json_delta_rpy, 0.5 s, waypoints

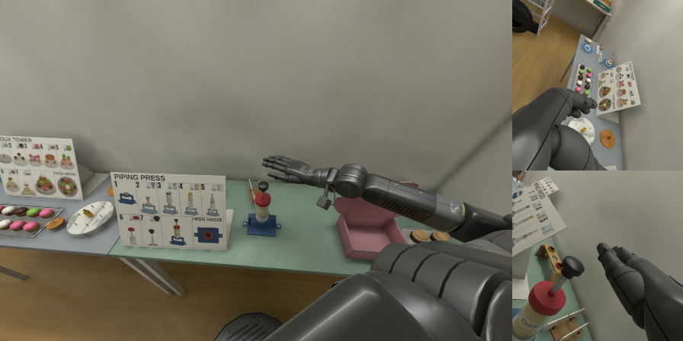R 386 -316 242, 43 20 -88, 81 36 47, 30, tips 55 104 74, 27 143 97, 4 154 102, -18 145 97, -40 124 85. L 493 301 543, 83 -37 -43, -29 -93 23, 96, tips 15 12 123, 21 -106 124, 4 -106 125, -13 -107 122, -28 -104 102. Base. Head -28 42. Camera 64 -40 683, 66 -35 -67, -47 -88 0

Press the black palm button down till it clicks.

{"right": {"position": {"x": -21.1, "y": -58.8, "z": 5.5}, "rotation": {"roll": -0.2, "pitch": 0.1, "yaw": -0.1}, "thumb": {"thumb_x": 0.2, "thumb_y": -0.2, "thumb_z": 0.7}, "index": {"index_x": 0.1, "index_y": 0.1, "index_z": -0.1}, "ring": {"ring_x": 0.1, "ring_y": -0.1, "ring_z": -0.2}, "little": {"little_x": -0.2, "little_y": 1.1, "little_z": -0.9}}, "left": {"position": {"x": -1.2, "y": -0.5, "z": 0.8}}, "base": {"forward": 0.1, "left": 0.1, "turn_left": 0.0}}
